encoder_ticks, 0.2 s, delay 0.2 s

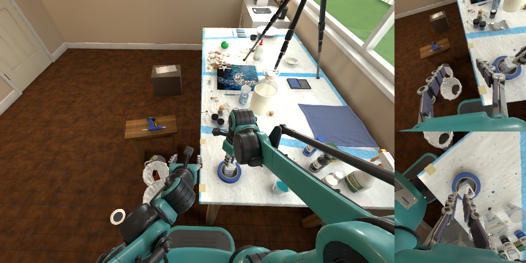R joints -8 2 126 0 90 -36, 405 -123 139, 0 0 -100, 71 -71 0, 15. L joints -39 -28 125 -37 53 51, 383 52 191, 76 0 -64, 0 -100 0, 78. Torso joints 66. Camera 48 2 787, 62 2 -78, 3 -100 0
1952,2071,3478,2047,3072,1633,15,1607,1731,3475,1632,2654,2632,78,66

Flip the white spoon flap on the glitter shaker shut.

1952,2073,3481,2047,3073,1632,0,1607,1731,3475,1632,2654,2632,78,66
